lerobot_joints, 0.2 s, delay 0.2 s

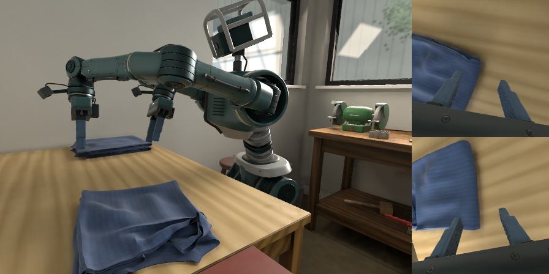R joints 105 3 -91 103 -96 72 94, 380 133 957, 29 29 -91, 19 -95 -24, 60. L joints 105 20 -103 66 -86 97 -126, 577 177 956, 4 26 -96, 20 -95 -25, 60. Torso joints 307. Base. Camera 455 883 1101, -31 -93 -19, -95 32 1
{"right_j1.pos": 104.9, "right_j2.pos": 3.2, "right_j3.pos": -91.3, "right_j4.pos": 103.4, "right_j5.pos": -96.2, "right_j6.pos": 72.5, "right_j7.pos": 94.5, "right_grip.pos": 54, "left_j1.pos": 105.5, "left_j2.pos": 20.1, "left_j3.pos": -103.5, "left_j4.pos": 65.7, "left_j5.pos": -86.2, "left_j6.pos": 97.3, "left_j7.pos": -126.0, "left_grip.pos": 55, "t1.pos": 306.9, "forward.pos": 0.0, "left.pos": 0.0, "turn_left.pos": 0.0}

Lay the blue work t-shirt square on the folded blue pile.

{"right_j1.pos": 94.6, "right_j2.pos": 10.4, "right_j3.pos": -92.9, "right_j4.pos": 108.9, "right_j5.pos": -103.0, "right_j6.pos": 60.4, "right_j7.pos": 97.0, "right_grip.pos": 54, "left_j1.pos": 100.4, "left_j2.pos": 9.6, "left_j3.pos": -109.2, "left_j4.pos": 56.0, "left_j5.pos": -88.5, "left_j6.pos": 103.1, "left_j7.pos": -127.6, "left_grip.pos": 55, "t1.pos": 306.8, "forward.pos": 0.0, "left.pos": 0.0, "turn_left.pos": 0.0}
